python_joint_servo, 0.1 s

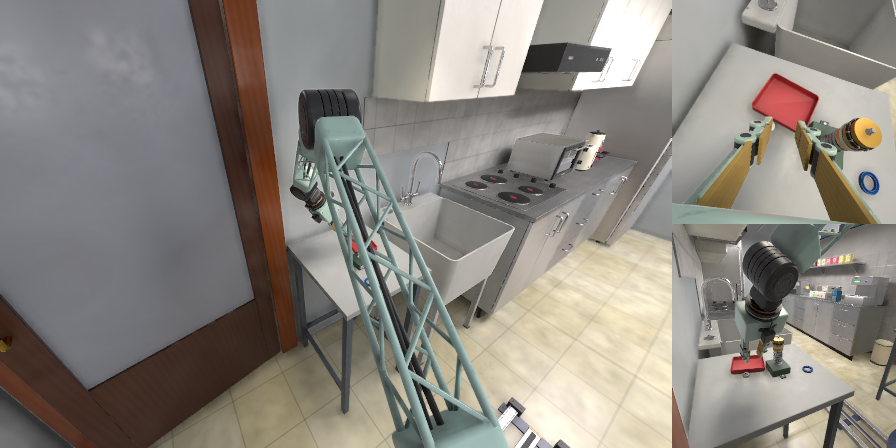R joints 15 55 80 -48 47 -81, 918 -436 116, -1 -57 -82, -98 -14 11, 42. Torso joints 146. Camera 56 161 780, 73 -47 -51, -54 -84 0
arm.servo_j([0.267, 0.957, 1.391, -0.846, 0.827, -1.407])
arm.gripper.move(0.042)
torso.move(0.146)

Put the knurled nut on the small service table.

arm.servo_j([0.221, 1.024, 1.362, -1.032, 0.930, -1.155])
